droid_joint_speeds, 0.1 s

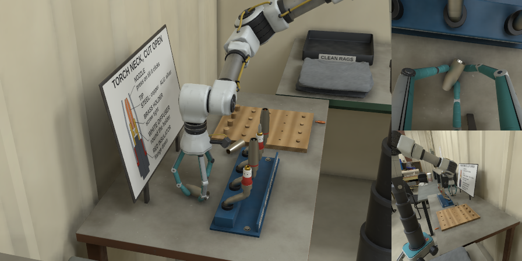R joints 56 30 -85 89 60 -78 24, 565 -113 15, 0 0 -100, 80 61 0, 37, tips 0 -25 200, 20 12 200, -22 13 199. Torso joints 503. Base. Camera 831 1052 869, -20 -86 -48, -97 24 -2

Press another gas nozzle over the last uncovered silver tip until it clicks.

[0.00, 0.00, 0.00, 0.00, 0.00, 0.00, 0.00, 0.81, 0.000, -0.041, 0.004, 0.035, 0.024, 0.001, 0.027, -0.011, 0.011, 0.000, 0.000, 0.000, 0.00]
